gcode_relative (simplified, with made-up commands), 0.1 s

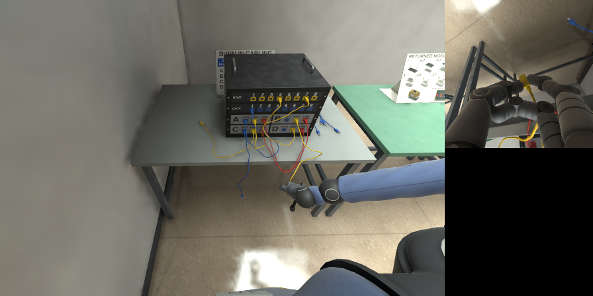R 553 -499 716, 56 -31 -77, 65 74 17, 0, tips 0 -2 169, 15 24 176, -15 -25 119. Base. Head -14 46. Camera 132 -28 1572, 67 -16 -72, -24 -97 0

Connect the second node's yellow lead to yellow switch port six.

G91 G1 X0.4 Y0.7 Z15.2 A-2.5 B0.9 C5.2 S0.0
